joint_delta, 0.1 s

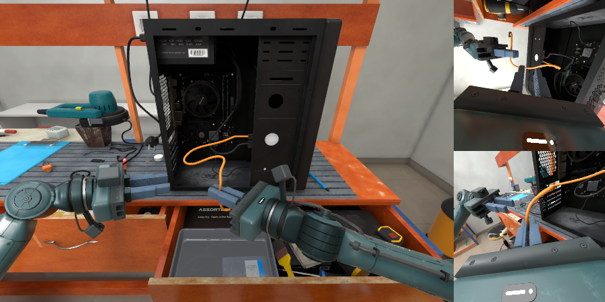R joints 53 42 -69 122 8 -22 -125, 473 23 1071, 58 81 -5, 81 -58 1, 4. L joints 21 39 -8 114 100 -57 -49, 478 135 1088, 39 -91 -13, 92 38 15, 20. Torso joints 405. Base. Head 0 29. Camera 120 0 1360, 88 0 -48, 0 -100 0

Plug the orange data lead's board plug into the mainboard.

R521497500501508509502499 L532481466446561429476500
